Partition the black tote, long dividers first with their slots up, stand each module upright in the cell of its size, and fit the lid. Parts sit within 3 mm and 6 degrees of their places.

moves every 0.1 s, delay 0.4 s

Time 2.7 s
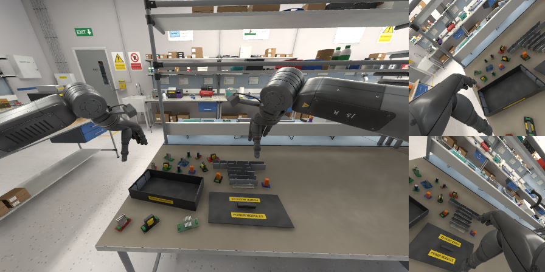C524 R546554357500600500517500599096t515488623i521606624m504606625r487607622l472604602e600517279 L439560362500600500483500401096t515512623i521394624m504394625r487393622l472396602e383535283 E510521

Re501493500 Le499492498
Re501493500 Le499493499
hold
R501497499e500495500 L501497499e500495499
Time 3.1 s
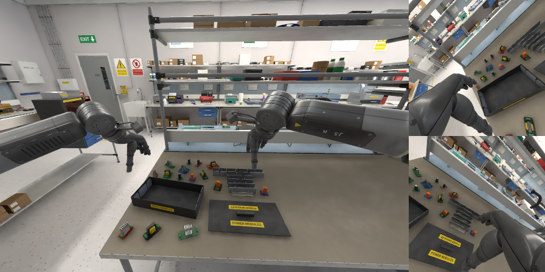C523 R546564360500600500517500599096t515488623i521606624m504606625r487607622l472604602e601521282 L439570365500600500483500401096t515512623i521394624m504394625r487393622l472396602e383538285 E510521

hold
hold
hold
hold
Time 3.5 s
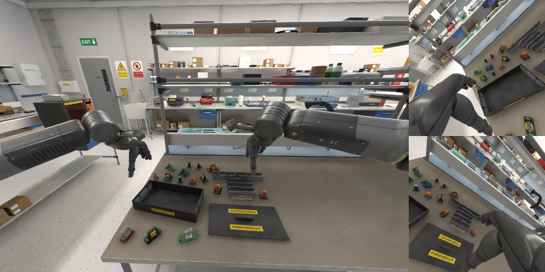C523 R547568361500600500517500599096t515488623i521606624m504606625r487607622l472604602e602523283 L440574366500600500483500401096t515512623i521394624m504394625r487393622l472396602e382540285 E510521

hold
B502498501
B505492504
B510484509
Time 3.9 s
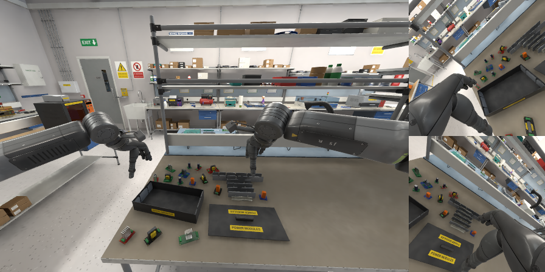C522 R547569361500600500517500599096t515488623i521606624m504606625r487607622l472604602e602523283 L440575366500600500483500401096t515512623i521394624m504394625r487393622l472396602e382540285 E510521

B515477513
B520470517
B525464520
B529458524
B532453527
